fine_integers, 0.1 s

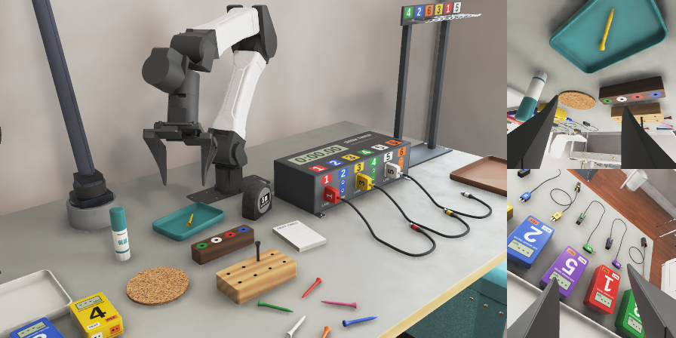R 282 -300 115, 85 7 -52, 43 -66 61, 75. L 160 127 104, 40 -36 -84, 65 76 -2, 70. Camera 929 -305 462, -73 57 -36, 62 78 -2
28239,-30031,11506,22394,10560,12955,7500,16038,12676,10380,8898,24424,-2845,7019

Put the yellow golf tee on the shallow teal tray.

28239,-30026,11505,22394,10563,12955,7500,15970,12828,10320,8927,24474,-2781,7017
